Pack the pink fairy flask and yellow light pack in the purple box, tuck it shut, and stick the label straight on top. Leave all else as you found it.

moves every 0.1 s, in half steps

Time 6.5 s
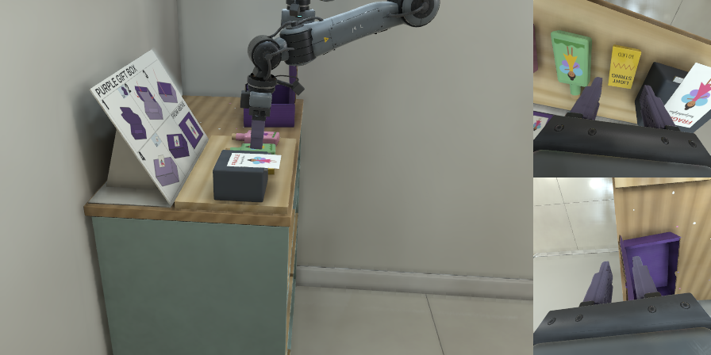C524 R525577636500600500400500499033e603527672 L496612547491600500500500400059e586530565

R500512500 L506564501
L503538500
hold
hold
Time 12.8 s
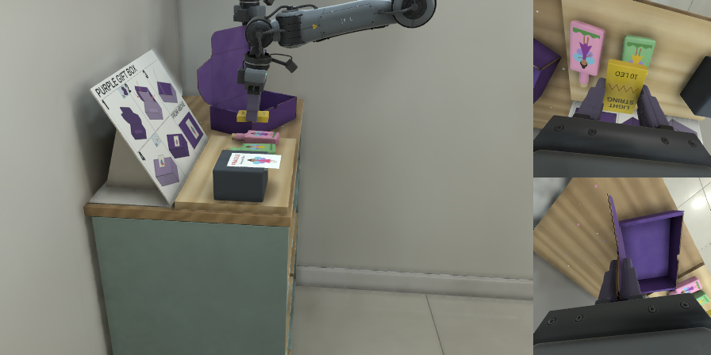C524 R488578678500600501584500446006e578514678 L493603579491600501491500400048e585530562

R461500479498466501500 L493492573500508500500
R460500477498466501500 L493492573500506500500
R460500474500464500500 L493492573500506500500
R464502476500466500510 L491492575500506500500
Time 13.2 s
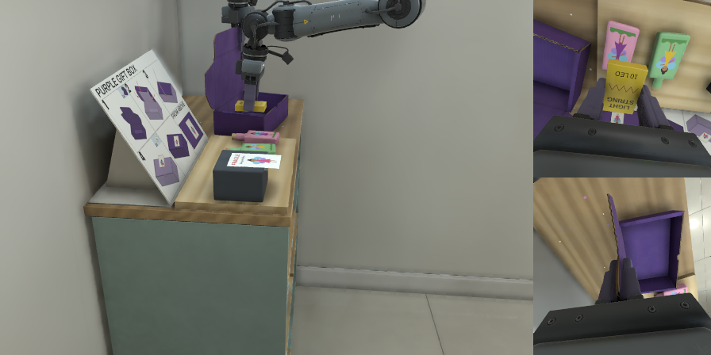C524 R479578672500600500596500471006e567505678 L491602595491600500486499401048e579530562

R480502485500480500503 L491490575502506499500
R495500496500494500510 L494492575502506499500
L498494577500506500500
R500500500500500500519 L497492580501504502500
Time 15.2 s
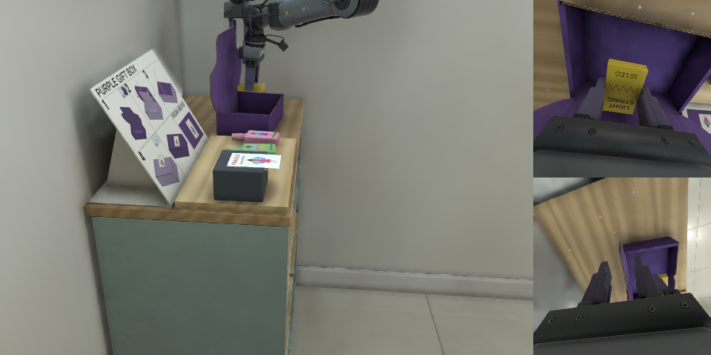C524 R481577690500600500598500480036e569513685 L491605653491600502480500402048e557530590

R499520498e500524500 L500518500e499524498
hold
hold
hold
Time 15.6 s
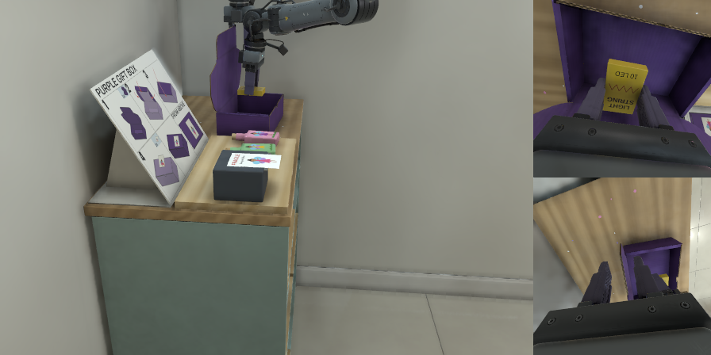C524 R481580690500600500598500480036e569516685 L491607653491600502480500402048e557533590

hold
L500506500
L501538502e493496505
L501572502500500497500e481490511
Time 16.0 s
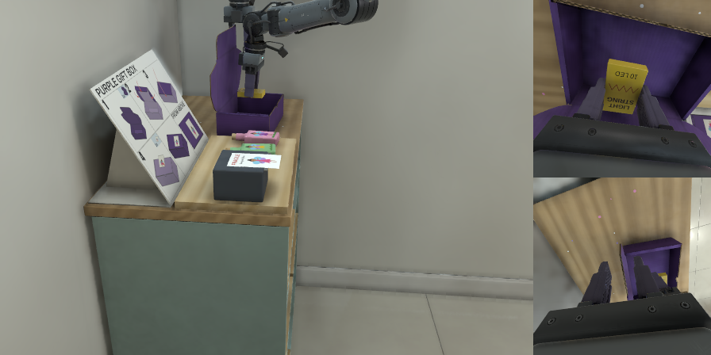C524 R481580690500600500598500480036e569516685 L491611653491600501480499402048e556533591

L501586502e473484521
R500500500 L500584503
L500564503
L501540502501502502515
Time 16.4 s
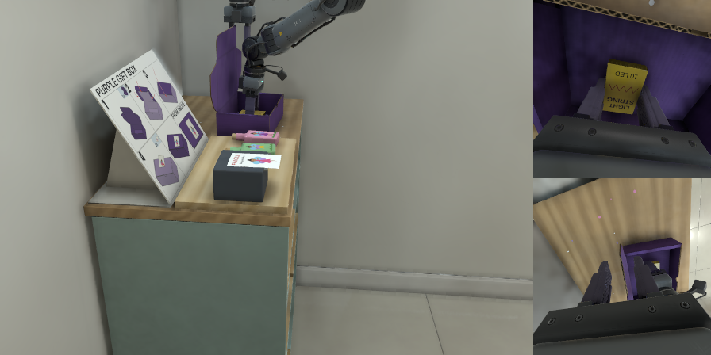C524 R481580690500600500598500480036e569516685 L491629654492600502480500402048e549528597

L500518500
L502504499500500500500
L500500500
hold
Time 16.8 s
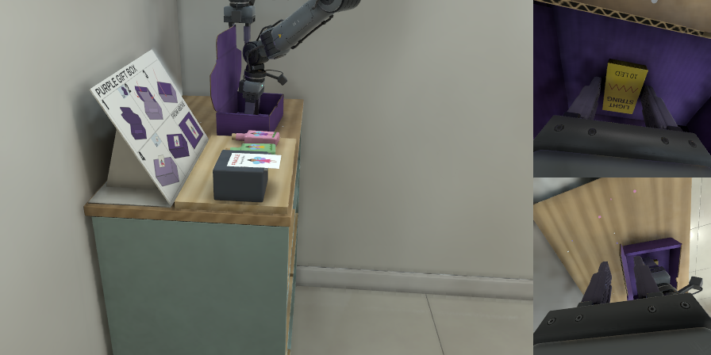C524 R481580690500600500598500480036e569516685 L491631653492600502479500402063e548527598

hold
hold
hold
L498460501
L497418500e535538449
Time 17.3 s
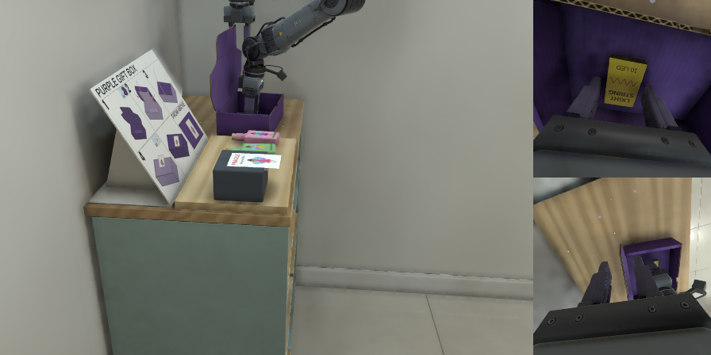C524 R481580690500600500598500480036e569516685 L491625654492600502479500402063e550528596

L503404493e530534442
L503410483500500500503
L506434457500500503500
L508464424501498504504
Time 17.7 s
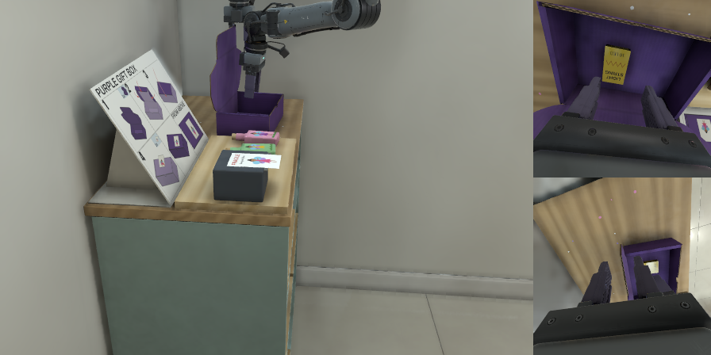C524 R481580690500600500598500480036e569516685 L492608647490599502479500402067e557535583

L511486404502498506500
L512494402501498509500
L512498402501498509500
L511500400500498507504
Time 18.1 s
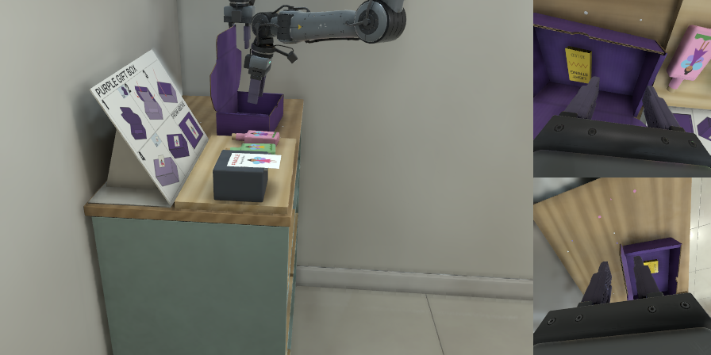C524 R481580690500600500598500480036e569516685 L495606625484599504481501402071e568540565

L511500400500498507500
L510500403501500509500
L511508404500498507500
L510522410500498507500
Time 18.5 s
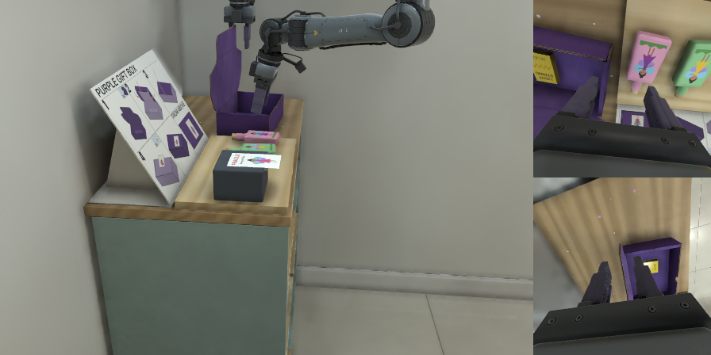C524 R481580690500600500598500480036e569516685 L497607604478597504482500402071e581540552

L505550433
L501574460
L499554484
L499520496
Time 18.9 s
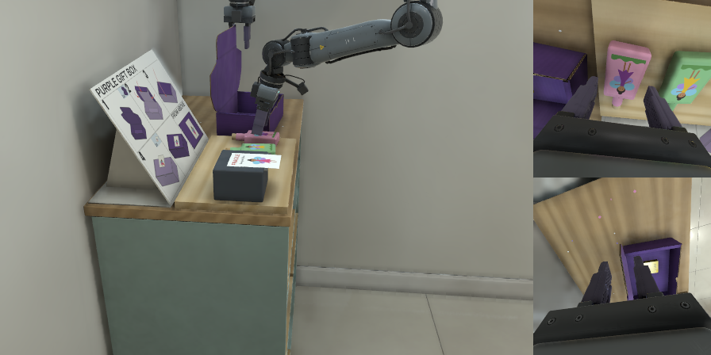C524 R481580690500600500598500480036e569516685 L498619596477597504482500402071e586539550

hold
hold
L501516502
L501532502500502500500
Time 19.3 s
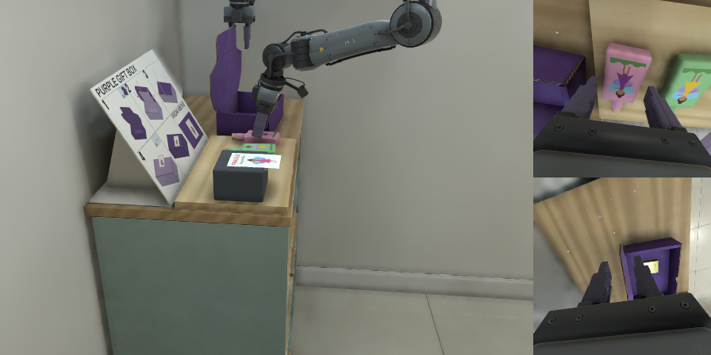C524 R481580690500600500598500480036e569516685 L498622596477597504482500402071e585540551

L501536502
L500532500
L500520500
hold
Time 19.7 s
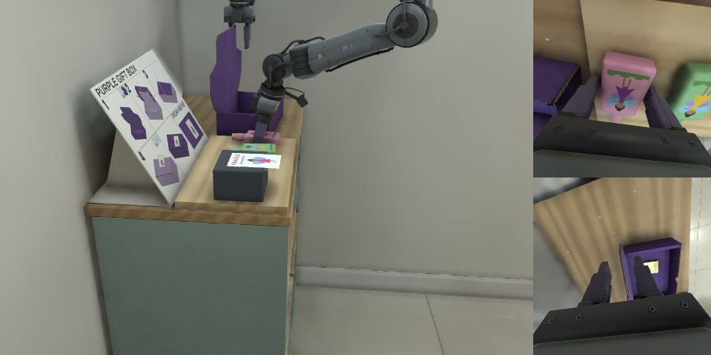C524 R481580690500600500598500480036e569516685 L498627596477597504481500402071e584540552

hold
L500500500500500500460
L500500500500500500460
L500500500500500500460
hold
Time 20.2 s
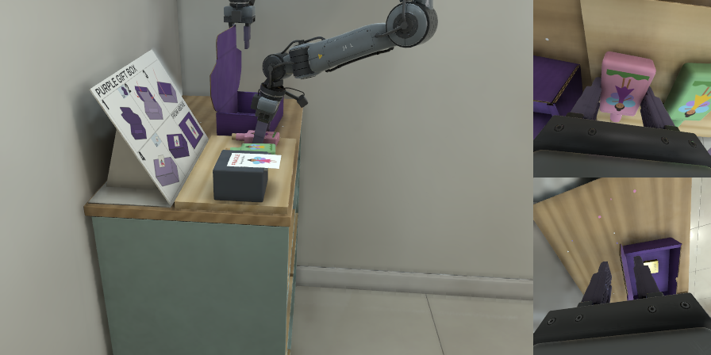C524 R481580690500600500598500480036e569516685 L498627596477597504481500402058e584540552

L500500500500500500460
L500500500500500500490
L500500500500500500490
L500500500500500500490
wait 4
L500456500
L500414503
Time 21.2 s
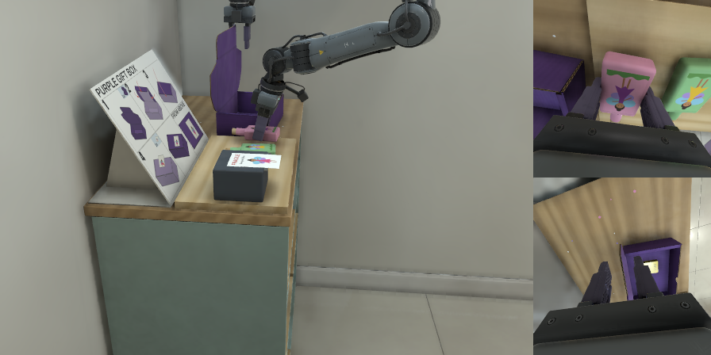C524 R481580690500600500598500480036e569516685 L498623596477597504481500402058e585540551

L498406514
L492420535
L486452564500502500500
L482486586
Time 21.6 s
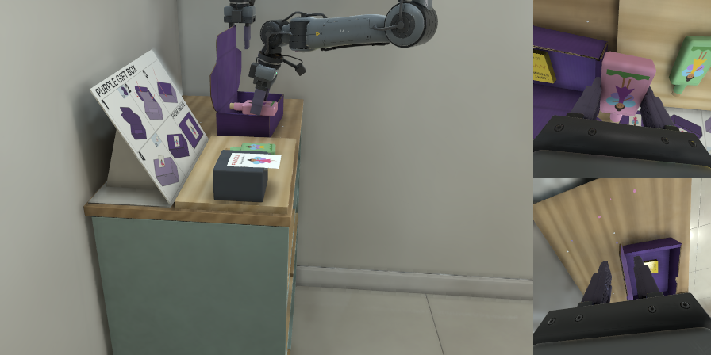C524 R481580690500600500598500480036e569516685 L496607606477597504480500402058e583540550

L483498597
L484500599
L483500597500502500500
L484500592
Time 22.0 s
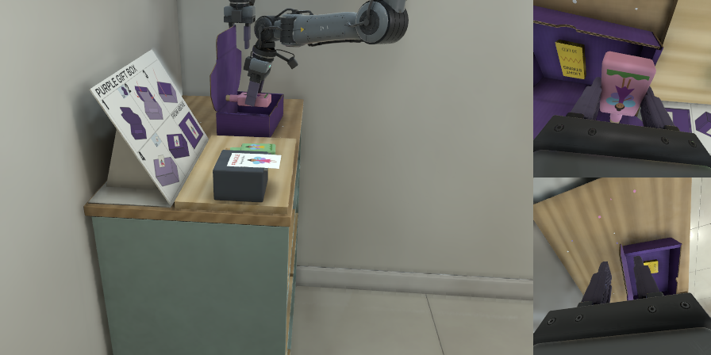C524 R481580690500600500598500480036e569516685 L492607628477597504480499402058e568540561

L490498556
hold
hold
L502500499
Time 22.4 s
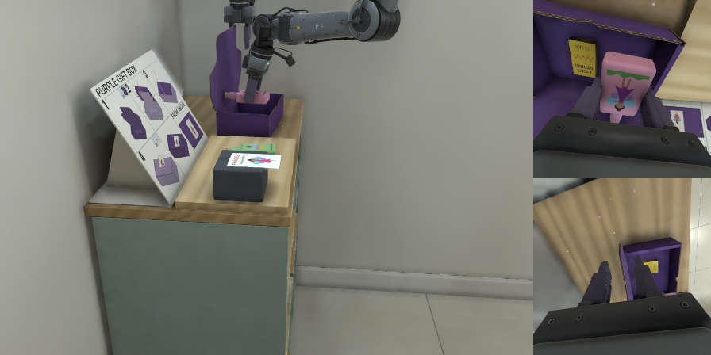C524 R481580690500600500598500480036e569516685 L491607632477597504480500402058e565540565

L500506503
L500538500
L500570500
L500584500
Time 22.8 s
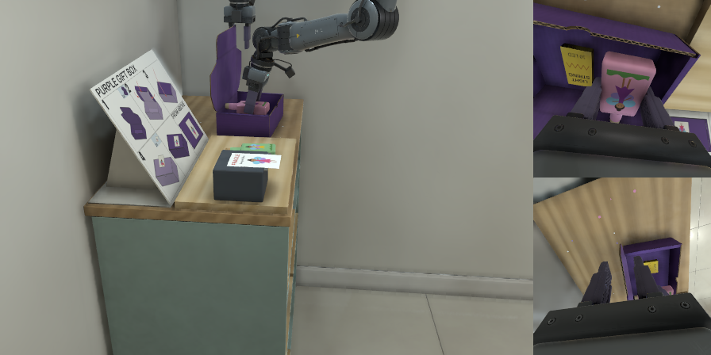C524 R481580690500600500598500480036e569516685 L491618632477597504480499402058e565539568

L500582500
L500562500
L500538500501502502514
L500518500
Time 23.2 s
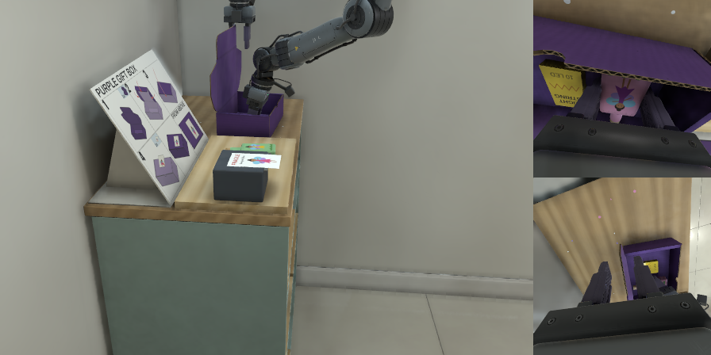C524 R481580690500600500598500480036e569516685 L491630633476597505479500402058e563539573

hold
hold
hold
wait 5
L499500498
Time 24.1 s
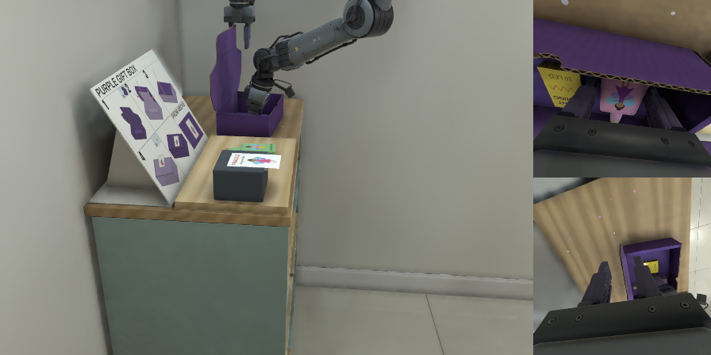C524 R481580690500600500598500480036e569516685 L491631633476597505479500402072e563539573

hold
hold
hold
L500456500
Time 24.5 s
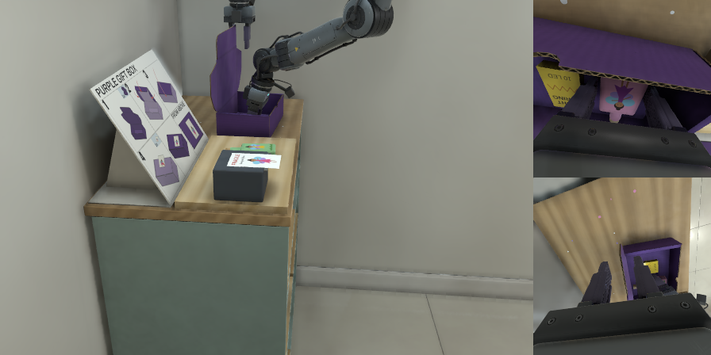C524 R481580690500600500598500480036e569516685 L491629632476597505479500402072e563539573

L499412498
L499398496499504498500
L499404491498510497494
L496422483497522495500
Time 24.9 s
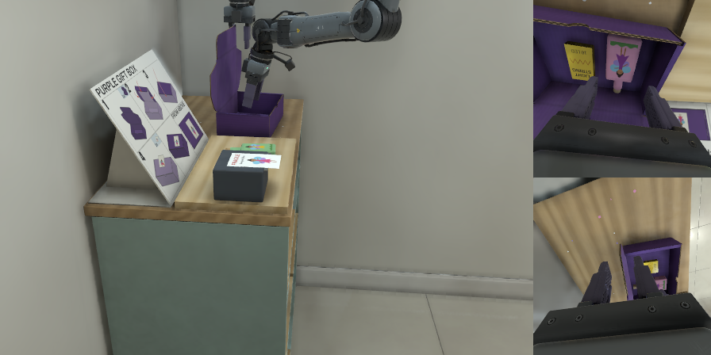C524 R481580690500600500598500480036e569516685 L491610631477597505475499403072e566540566

L496442476495532493489
L494456475493534493500
L494466475493534493485
L493470473495536493500
